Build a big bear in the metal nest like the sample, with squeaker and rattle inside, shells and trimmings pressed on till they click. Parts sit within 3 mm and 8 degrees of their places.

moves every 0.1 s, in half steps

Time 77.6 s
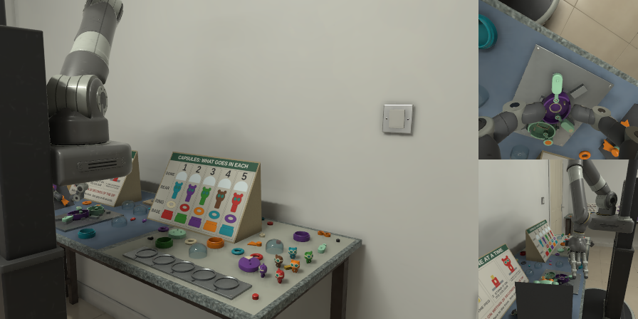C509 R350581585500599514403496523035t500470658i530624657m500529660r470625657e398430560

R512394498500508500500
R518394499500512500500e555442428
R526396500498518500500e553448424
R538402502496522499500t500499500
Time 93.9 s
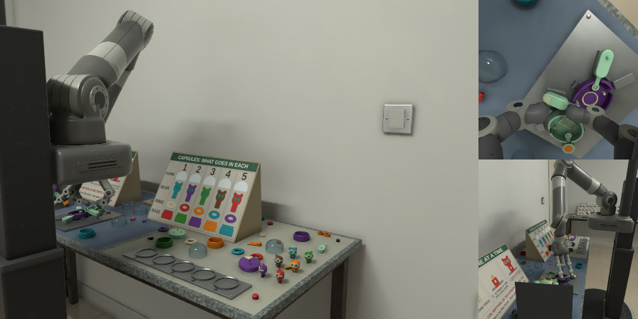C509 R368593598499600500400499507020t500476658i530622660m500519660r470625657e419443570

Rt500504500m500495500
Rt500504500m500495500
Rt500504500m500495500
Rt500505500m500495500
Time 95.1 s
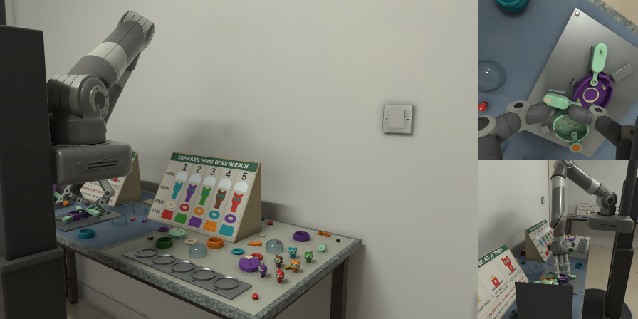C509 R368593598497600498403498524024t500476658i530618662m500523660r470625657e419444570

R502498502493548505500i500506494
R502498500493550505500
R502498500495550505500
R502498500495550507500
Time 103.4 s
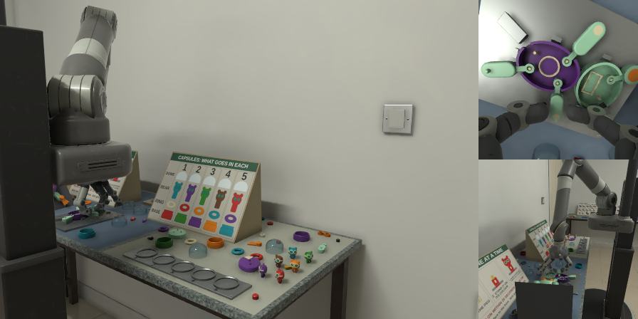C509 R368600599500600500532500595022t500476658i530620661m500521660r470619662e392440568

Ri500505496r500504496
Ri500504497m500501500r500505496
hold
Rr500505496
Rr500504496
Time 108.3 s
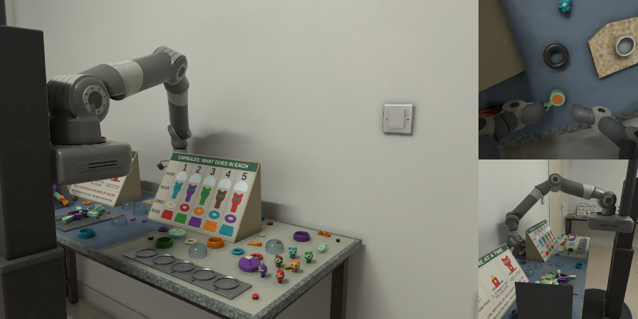C509 R441599653500600500444500583032t500471658i530625657m500527660r470624657e444469574

R500534498
R502526500
R500518500
R498510500
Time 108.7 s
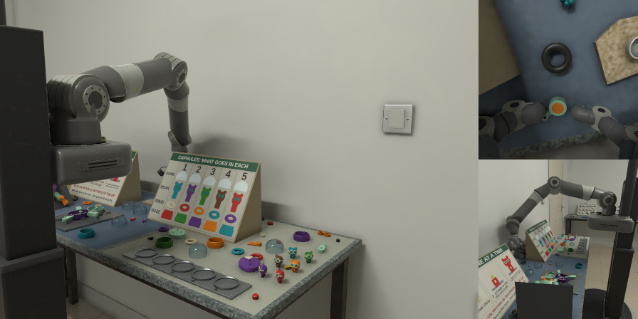C509 R441604653500600500444500583032t500471658i530625657m500527660r470624657e444474575

hold
hold
Rt500505500m500496500
Rm500495500
Rt500505500m500495500
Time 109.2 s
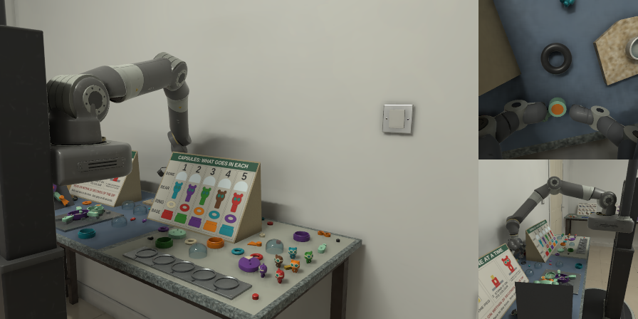C509 R441605653500600500444500583026t500474658i530625657m500524660r470624657e444474576

Rt500503500m500495500
Rt500503500m500495500
Rt500503500m500495500
Rt500503500m500495500
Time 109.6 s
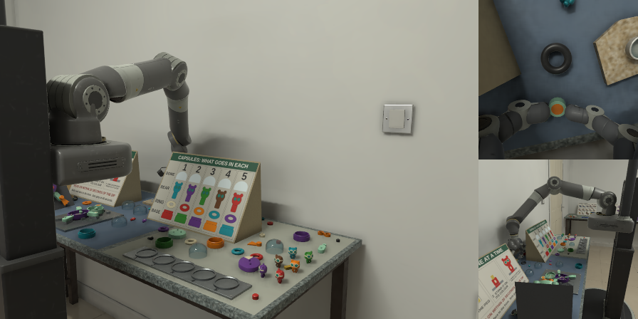C509 R441604653500600500444500583017t500477659i530625657m500518660r470624657e444474576

Rt500500499m500499499
Ri500498502m500498498r500497503
R500500500i500497503r500494505
R500496500t500502499i500496503m500497499r500495504
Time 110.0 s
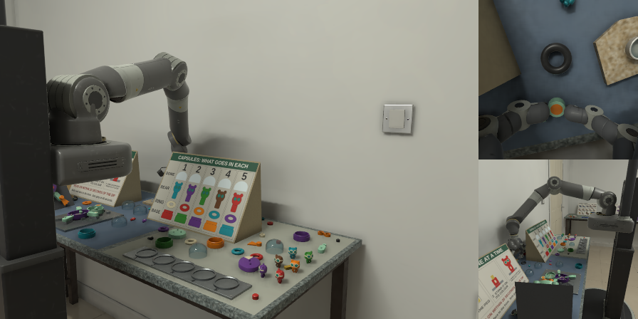C509 R441604653500600500444500583017t500477658i530622659m500517660r470620661e444474576

R500494500m500498500
R500490500i500498502r500497502
R502484500i500496503r500497502
R502480500
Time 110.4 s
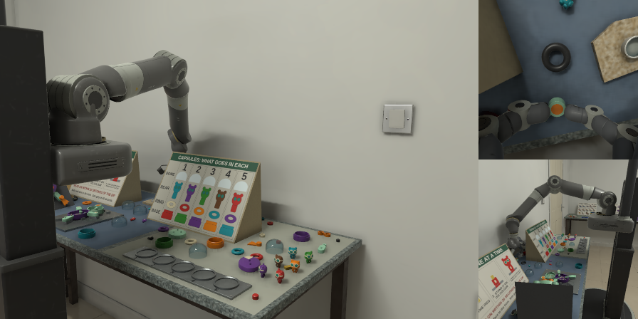C509 R441602653500600500444500583017t500477658i530619662m500518660r470617663e444472575

R500476498
R498476498
R500480500
R500486500
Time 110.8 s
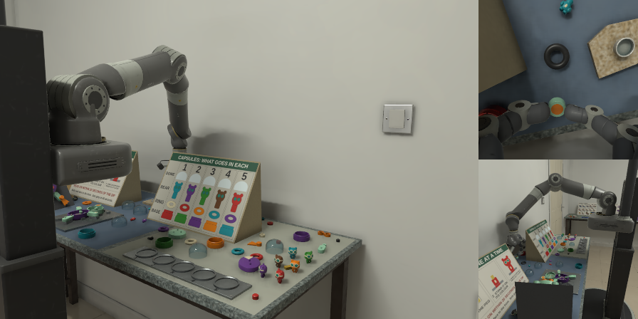C509 R441597653500600500444500583017t500477658i530616664m500518661r470616664e444469574

R500494500
hold
hold
R500486500
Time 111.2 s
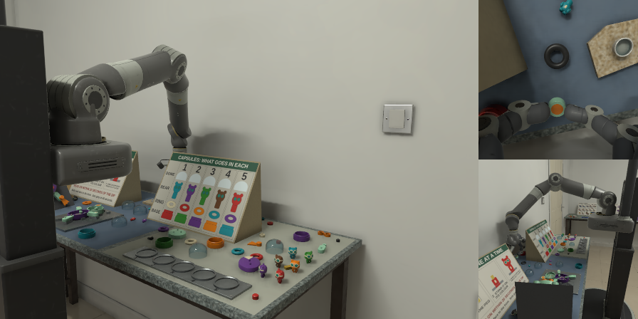C509 R441596653500600500444500583017t500477658i530616664m500518661r470616664e444468574

R500470500
R500450500
R498434500
R496414499
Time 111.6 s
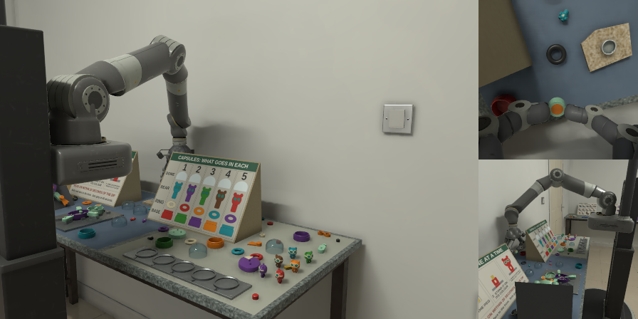C509 R440584653500600500444500583017t500477658i530616664m500518661r470616664e443461571

R492400497
R488394498
R484394499e491448472
R474398496
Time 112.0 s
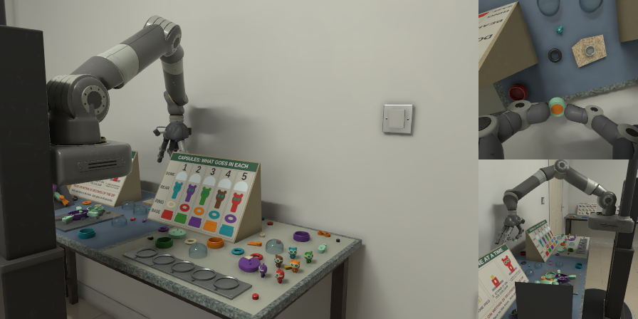C509 R438563653500600501444500583017t500477658i530616664m500518661r470616664e441448565

R465404492
R444420480
R431446466
R430490448
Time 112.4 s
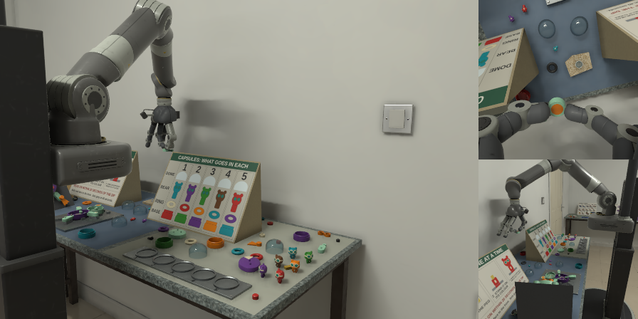C509 R427546648500600500444500583017t500477658i530616664m500518661r470616664e435436558

R436530432
R450548423m500497498r500499501
R463548417
R475546409
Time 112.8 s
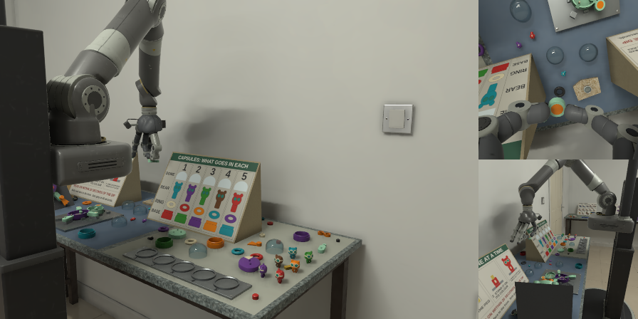C509 R414556629500600500444500583017t500477658i530616664m500518660r470615664e432428552

R482544404
R488544403
R496546404
R500548407
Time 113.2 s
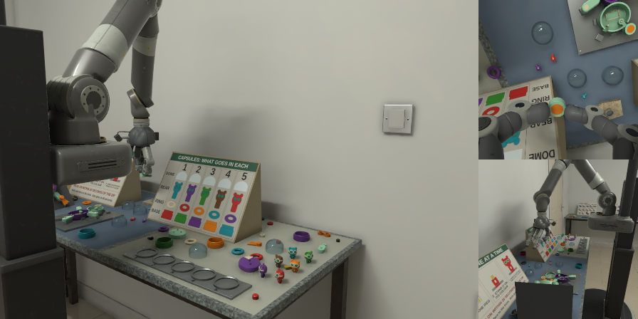C509 R412566607500600500444500583017t500477658i530616664m500518660r470615665e431423546

R501552409
R506558414
R508564416
R508574426
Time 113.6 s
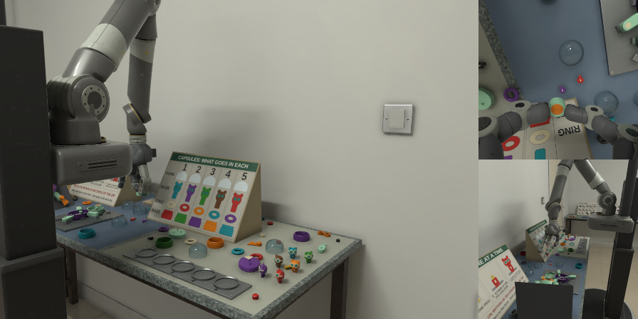C509 R414580588500600500444500583017t500477658i530616664m500518660r470615665e430422545

R507580436
R506576454
R505566470
R503552484
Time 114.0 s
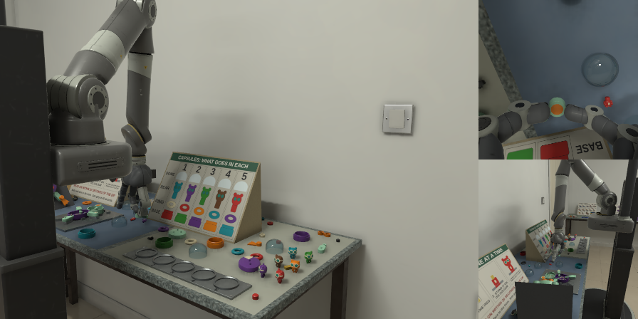C509 R415596579500600500444500583017t500477658i530616664m500518660r470615665e424430557

R501540492
R500526498
R500514500
R500506500
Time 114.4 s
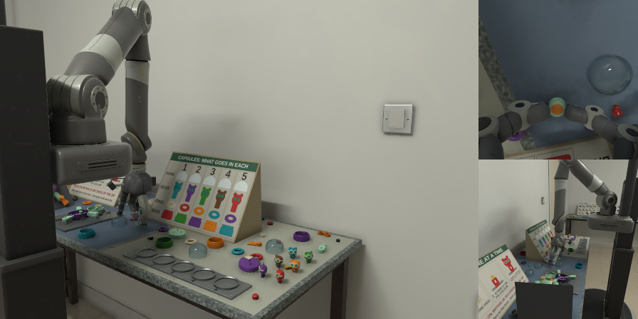C509 R415602578500600500444500583017t500477658i530616664m500518660r470615665e419435563

hold
hold
hold
R500506500
R500512500
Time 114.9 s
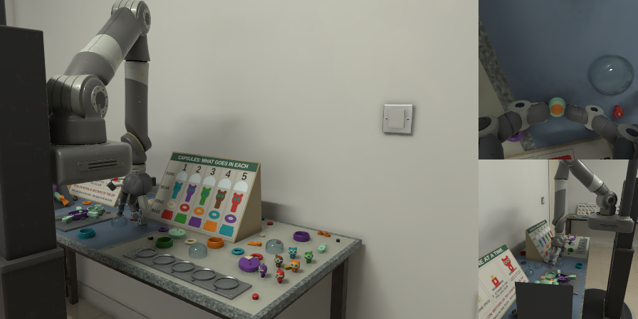C509 R415602578500600500444500583017t500477658i530616664m500518660r470615665e418435564

R498512502
R498508502
R500504500
hold
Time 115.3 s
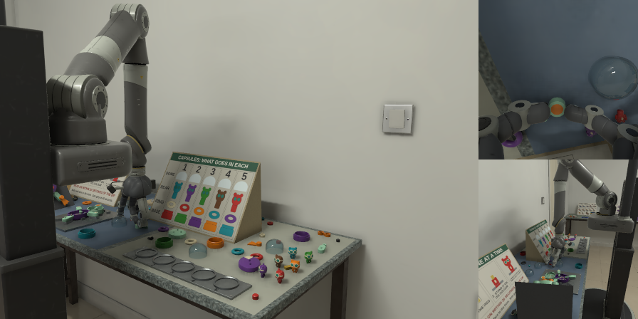C509 R415604578500600500444500583017t500477658i530616664m500518660r470615665e416437566

hold
Rt500501500
Rm500499500
Rt500499500m500501500
